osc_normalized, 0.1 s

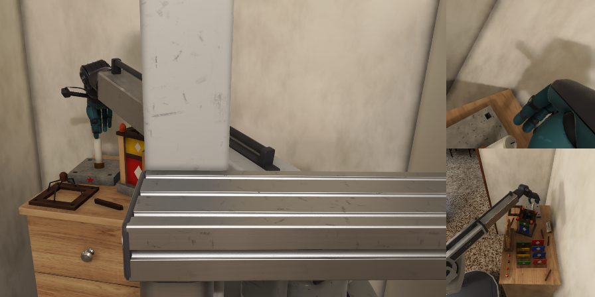R 793 487 1100, 0 -1 -100, 97 23 0, 36, tips 15 22 122, 21 73 123, 4 73 123, -12 74 120, -28 75 108. Base. Camera -491 160 1492, 94 -6 -33, -5 -100 3

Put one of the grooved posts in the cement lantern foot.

[0.000, 0.000, 0.023, 0.000, 0.000, 0.000, 0.22, 0.000, 0.000, 0.000, 0.000, 0.000, 0.000, 0.000, 0.000, 0.000, 0.000, 0.000, 0.000, 0.000, 0.000, 0.000, 0.000, 0.000, 0.000]
